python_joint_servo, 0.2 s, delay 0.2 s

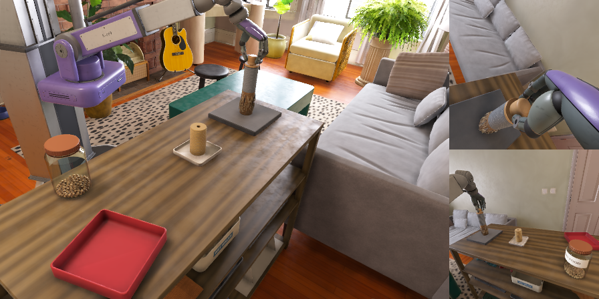R joints 9 113 185 9 -77 -16, 755 -80 232, 0 -1 -100, 99 13 0, 26, tips 15 26 122, 20 68 123, 4 66 123, -13 61 120, -27 64 108. Torso joints 414. Base. Camera 841 -1162 568, -12 82 -56, 98 19 7
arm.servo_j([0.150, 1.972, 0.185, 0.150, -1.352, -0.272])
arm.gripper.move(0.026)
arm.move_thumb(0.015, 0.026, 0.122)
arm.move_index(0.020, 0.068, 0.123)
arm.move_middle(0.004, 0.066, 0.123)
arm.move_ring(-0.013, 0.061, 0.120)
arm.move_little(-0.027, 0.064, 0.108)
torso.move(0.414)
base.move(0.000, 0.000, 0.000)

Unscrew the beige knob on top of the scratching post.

arm.servo_j([0.237, 1.942, 0.237, 0.546, -1.599, -0.972])
arm.gripper.move(0.011)
arm.move_thumb(0.016, 0.041, 0.118)
arm.move_index(0.020, 0.059, 0.121)
arm.move_middle(0.004, 0.061, 0.121)
